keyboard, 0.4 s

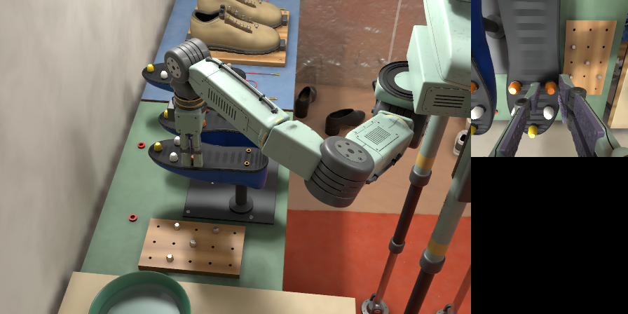R -91 911 943, 0 100 0, -11 0 -99, 27. Base. Camera 1869, 0 70 71, 100 0 0

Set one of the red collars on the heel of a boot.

> r5 z7
